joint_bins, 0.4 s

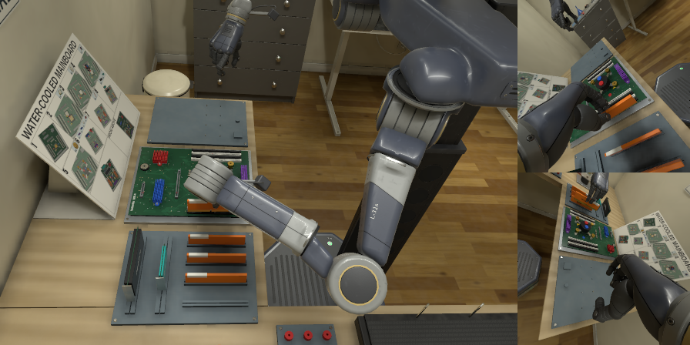R joints 90 90 -101 106 118 -55 -57, 384 -305 162, 0 0 -100, 50 87 0, 32, tips 15 15 109, 16 80 109, 6 44 74, -10 40 66, -21 39 60. L joints 60 53 -83 96 87 -79 -60, 413 142 94, -1 -3 -100, 0 100 -3, 0, tips 15 -42 124, 23 -56 125, 6 -56 125, -10 -43 56, -22 -42 51. Torso joints 608. Base. Camera 424 746 825, -12 -69 -72, -99 6 10

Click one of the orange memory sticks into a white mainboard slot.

128 128 128 128 128 128 128 85 128 128 128 128 128 128 128 128 128 128 128 128 128 128 128 111 118 123 123 114 141 137 0 128 129 129 128 128 128 128 128 127 128 128 128 128 128 128 128 128 128 128
